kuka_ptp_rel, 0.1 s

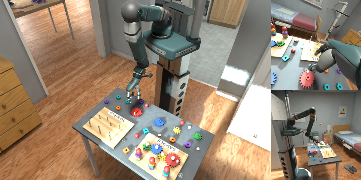R joints -21 60 142 -64 31, 379 152 167, 3 34 -94, 100 -6 1, 28, tips 15 17 124, 15 76 125, 6 43 75. Torso joints 859. Base. Camera 852 863 1020, -42 -61 -67, -82 57 -2

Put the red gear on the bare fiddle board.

PTP_REL {A1 0.67, A2 5.04, A3 -2.38, A4 -2.82, A5 0.84}
GRIP(27.8)
